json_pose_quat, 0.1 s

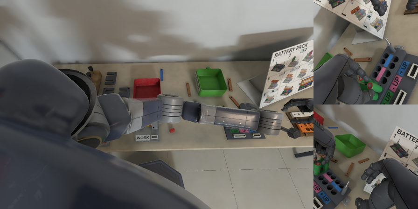R 614 -304 992, -8 33 -94, 55 80 23, 40, tips 15 19 125, 24 74 126, 6 74 125, -10 40 66, -21 39 60. L 521 -163 932, 0 -1 -100, -100 -9 0, 10, tips 15 -29 124, 15 -62 126, 7 -45 63, -10 -43 56, -22 -42 51. Base. Head 34 60. Camera 90 34 1526, 41 27 -87, 55 -83 0
{"right": {"position": [0.614, -0.304, 0.992], "rotation": [0.086, -0.278, -0.945, -0.147], "gripper": 0.040, "thumb": [0.015, 0.019, 0.125], "index": [0.024, 0.074, 0.126], "middle": [0.006, 0.074, 0.125], "ring": [-0.010, 0.040, 0.066], "little": [-0.021, 0.039, 0.060]}, "left": {"position": [0.521, -0.163, 0.932], "rotation": [0.001, 0.737, -0.676, 0.003], "gripper": 0.010, "thumb": [0.015, -0.029, 0.124], "index": [0.015, -0.062, 0.126], "middle": [0.007, -0.045, 0.063], "ring": [-0.010, -0.043, 0.056], "little": [-0.022, -0.042, 0.051]}, "base": [0.000, 0.000, 0.000], "head": [0.586, 1.056]}

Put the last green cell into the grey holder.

{"right": {"ring": [-0.010, 0.040, 0.067]}, "left": {"position": [0.521, -0.160, 0.972], "gripper": 0.012, "thumb": [0.015, -0.028, 0.124], "index": [0.015, -0.065, 0.126], "middle": [0.007, -0.044, 0.065], "ring": [-0.010, -0.043, 0.057], "little": [-0.021, -0.041, 0.051]}, "head": [0.587, 1.055]}
